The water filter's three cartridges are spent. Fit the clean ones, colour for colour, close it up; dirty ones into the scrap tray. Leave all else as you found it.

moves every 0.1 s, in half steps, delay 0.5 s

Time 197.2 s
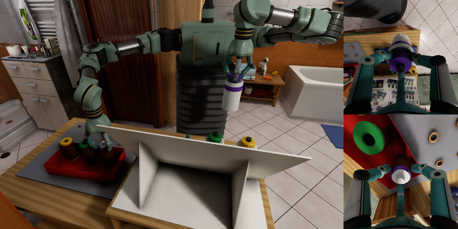C533 R425626387500600499596500528051t500467647i529517647m471517647e411552455 L563569423500600500598500520038t500525644i523488645m474487645e632524421

Rt500505500i495498500m505497500
R503496503t500505500i496497500m505497500
R503500503t500505500i496497500m505497500
R503504503t500505500i496497500m505497500
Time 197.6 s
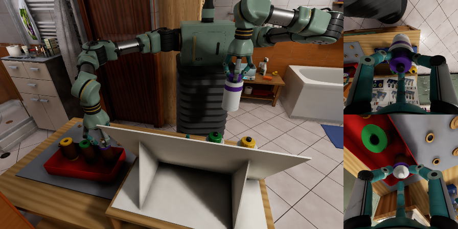C533 R425622387500600501596500528038t500474647i524514647m476514647e411550455 L563569423500600500598500520038t500525644i523488645m474487645e632524421

Rt500505500i495498500m505497500
Rt500505500i495498500m505497500
Rt500505500i495497500m505497500
R502500504t500505500i495497500m505497500
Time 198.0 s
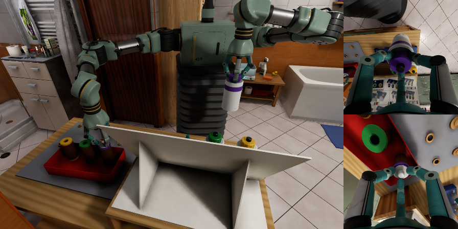C533 R425622387500600501596500528026t500479647i519511647m482510647e411550455 L563568423500600500598500521038t500525644i523488645m474487645e632524421

Rt500501499i499499499m502499499
Rt500507496i491495495m509495494
Rt500513493i484491490m517491489 Lt499475488i465515477
R501498502t500517491i479488487m521488486
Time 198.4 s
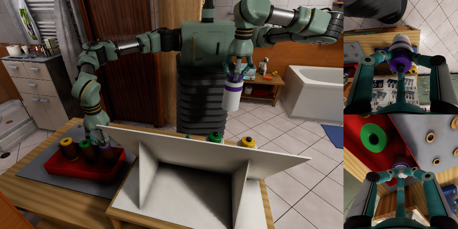C533 R425623386500600501596500528015t500485647i514508647m487507647e411550455 L563569423500600500598500520038t500525644i523488645m474487645e632524421

R501486502i480489487
R502472504
R498444514
R492426532
R479432566
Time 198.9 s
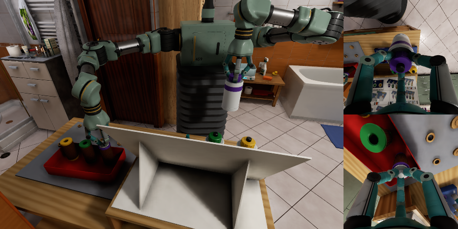C533 R425623387500600501596500528011t500487646i513507646m489506646e411551455 L563569423500600500598500521038t500525644i523488645m474487645e632524421

R466452601
R455474625
R450484637
R449488639
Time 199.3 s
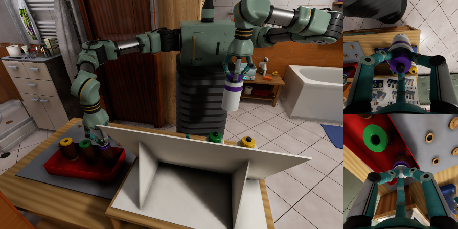C533 R425620387500600501596500528010t500488646i512507646m489506646e411549455 L563569423500600500598500520038t500526644i523488645m474487645e632524421

R450490639
R456490632
R461490618e490508614
R471492592e497508587
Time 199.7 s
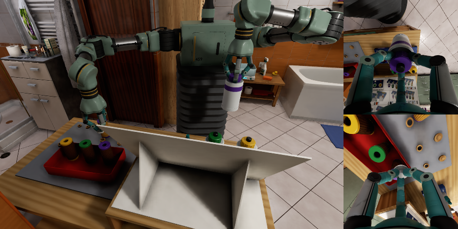C533 R420611399499600500596501528010t500488646i512507646m489506646e405546468 L563568423500600500598500520038t500526644i523488645m474487645e632524421

R480494564e500508559
R489496538e502506530
hold
hold
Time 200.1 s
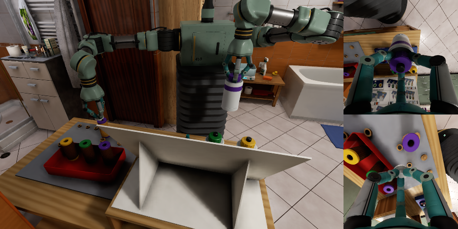C533 R412610421499600500596500528010t500488646i512507646m489506646e399546490 L563568423500600500598500521038t500526644i523488645m474487645e632524421

hold
hold
R502504504 Lt499475487i465514477m543522464
R502516504
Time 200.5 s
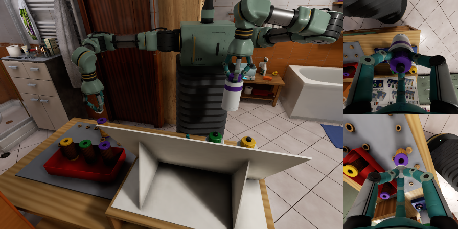C533 R407610433500600500596500528010t500488646i512507646m489506646e398548502 L563568423500600500598500521038t500526644i523488645m474487645e632524421

R500536504
R500550504497500499500 Lt499475488i465514478m542521467
R499552503 Lt499475487
R502544504
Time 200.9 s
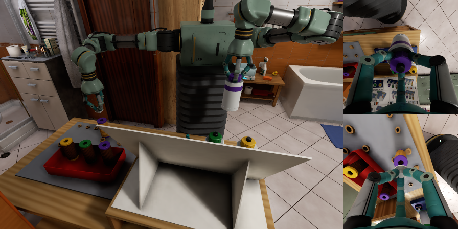C533 R407610433500600501596500528010t500488646i512507646m489506646e398548503 L563569423500600500598500521038t500526644i523488645m474487645e632524421

R501534502 Lt499475488m542522466
R503526503 Lt499475488
R503522503 Lt499475488
R503516503t500512494i485491491m515491491 Lt499475487
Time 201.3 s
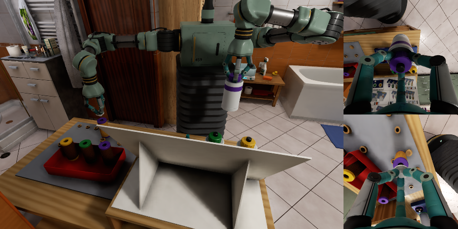C533 R407616434500600501596500528010t500488646i512507646m489506646e398548503 L563568423500600500598500520038t500526644i523488645m474487645e632524421

Rt500504498i495497497m505497497
R501500502t500499500i501500500m499500500
R501494502t500498500i502501500m498501500
R501492502t500497500i503502500m498502500
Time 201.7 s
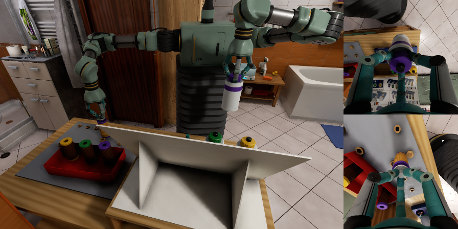C533 R406622434500600500596500528010t500488646i512507646m489506646e398548503 L563568423500600500598500520038t500526644i523488645m474487645e632524421

Rt500496500i503502500m497502500
Rt500488500i510506500m489507500
R503494503t500485500i511506500m487508500
Rm489506500
